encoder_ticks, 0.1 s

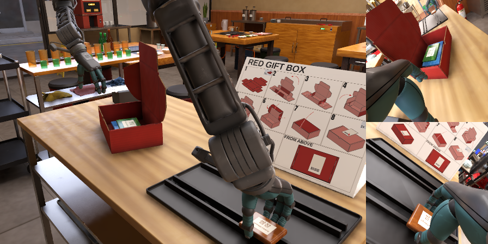R joints -32 76 -43 45 27 50 50, 132 -751 861, -1 0 -100, 98 19 -1, 49, tips 16 12 124, 21 77 125, 4 77 125, -12 76 122. L joints 26 64 -118 141 -28 -48 51, 69 107 941, 1 2 -100, -42 91 1, 96, tips 15 13 123, 24 -104 125, 6 -107 125, -10 -40 66. Torso joints 546. Base. Camera -248 -1084 1262, 49 79 -37, 85 -53 -1
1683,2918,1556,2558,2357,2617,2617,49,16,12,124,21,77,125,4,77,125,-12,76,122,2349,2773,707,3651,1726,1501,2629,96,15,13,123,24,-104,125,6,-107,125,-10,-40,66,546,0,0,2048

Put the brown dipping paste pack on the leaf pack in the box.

1626,2959,1569,2604,2418,2617,2593,35,17,40,119,21,62,122,4,69,123,-12,72,121,2349,2773,707,3651,1727,1501,2629,96,15,13,123,24,-106,124,7,-107,125,-10,-40,65,546,0,0,2048
